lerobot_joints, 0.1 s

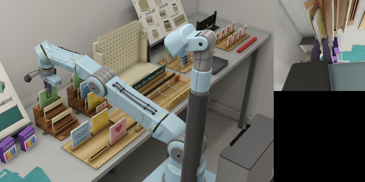R joints -4 67 -8 27 -21 95 61, 798 26 1051, 13 1 -99, -99 0 -13, 7. Torso joints 583. Base. Camera -451 921 2017, 52 -65 -55, -78 -63 1
{"j1.pos": -3.5, "j2.pos": 66.6, "j3.pos": -7.6, "j4.pos": 26.7, "j5.pos": -21.0, "j6.pos": 94.7, "j7.pos": 61.4, "grip.pos": 10, "t1.pos": 582.9, "forward.pos": 0.0, "left.pos": 0.0, "turn_left.pos": 0.0}

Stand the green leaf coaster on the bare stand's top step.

{"j1.pos": -3.4, "j2.pos": 66.7, "j3.pos": -7.4, "j4.pos": 26.6, "j5.pos": -20.7, "j6.pos": 94.0, "j7.pos": 61.7, "grip.pos": 30, "t1.pos": 582.9, "forward.pos": 0.0, "left.pos": -0.2, "turn_left.pos": 0.0}
